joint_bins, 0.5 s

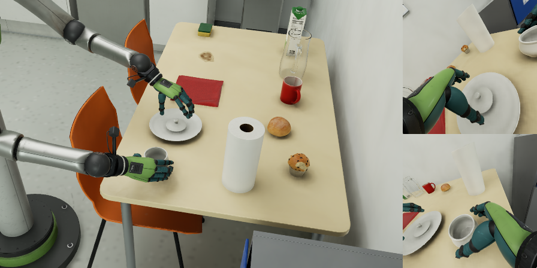R joints 31 9 -13 53 70 -40 1, 691 -98 59, 9 82 -56, 99 -11 -1, 96, tips 15 -12 123, 21 105 124, 4 106 125, -13 107 121, -28 105 102. L joints 35 21 -38 70 23 -38 15, 701 156 67, 26 -7 -96, -93 26 -27, 96, tips 15 13 123, 21 -106 124, 4 -106 125, -13 -106 121, -28 -101 104. Camera 982 -1077 1024, -11 76 -64, 98 19 6

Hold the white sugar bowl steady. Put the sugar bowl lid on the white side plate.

123 157 136 170 126 99 160 255 128 128 128 128 128 128 128 128 128 128 128 128 128 128 128 122 150 134 191 129 83 146 255 128 128 128 128 128 128 128 128 128 128 128 128 128 128 128
